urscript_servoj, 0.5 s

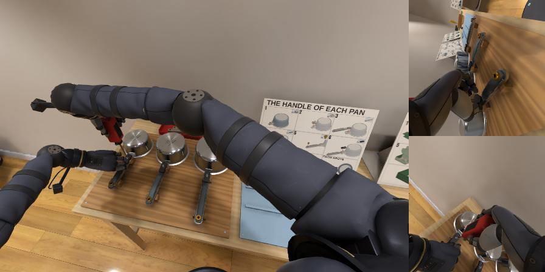R joints 90 -15 -94 43 58 -79 80, 669 111 1007, -2 1 -100, 95 -32 -2, 35, tips 19 28 124, 20 79 125, 4 78 125, -13 75 122, -28 83 110. L joints 54 28 -56 54 108 -70 -130, 633 131 844, 44 -37 -82, 56 83 -6, 0, tips 17 -38 107, 18 -57 108, 7 -43 74, -10 -40 66, -21 -39 59. Torso joints 722. Base. Head -23 46. Camera 125 -30 1435, 64 -27 -72, -39 -92 0
servoj([1.5659, -0.2551, -1.6390, 0.7446, 1.0050, -1.3852, 1.4026]) # right
rq_move(161) # right
set_thumb([0.019, 0.028, 0.124]) # right
set_index([0.020, 0.079, 0.125]) # right
set_middle([0.004, 0.078, 0.125]) # right
set_ring([-0.013, 0.075, 0.122]) # right
set_little([-0.028, 0.083, 0.110]) # right
servoj([0.9410, 0.4846, -0.9737, 0.9427, 1.8860, -1.2209, -2.2636]) # left
rq_move(255) # left
set_thumb([0.017, -0.038, 0.107]) # left
set_index([0.018, -0.057, 0.108]) # left
set_middle([0.007, -0.043, 0.074]) # left
set_ring([-0.010, -0.040, 0.066]) # left
set_little([-0.021, -0.039, 0.059]) # left
set_torso([0.722])
set_base([0.000, 0.000, 0.0000])
set_head([-0.4003, 0.7986])

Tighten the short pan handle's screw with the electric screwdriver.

servoj([1.5581, -0.2543, -1.6430, 0.7477, 0.9967, -1.3789, 1.4104]) # right
rq_move(200) # right
set_thumb([0.020, 0.065, 0.107]) # right
set_index([0.020, 0.054, 0.120]) # right
set_middle([0.004, 0.065, 0.122]) # right
set_ring([-0.012, 0.070, 0.121]) # right
servoj([0.9404, 0.4855, -0.9737, 0.9454, 1.8858, -1.2201, -2.2625]) # left
set_ring([-0.010, -0.040, 0.065]) # left
set_little([-0.022, -0.039, 0.059]) # left
set_base([0.000, 0.000, -0.0006])
set_head([-0.4019, 0.7980])
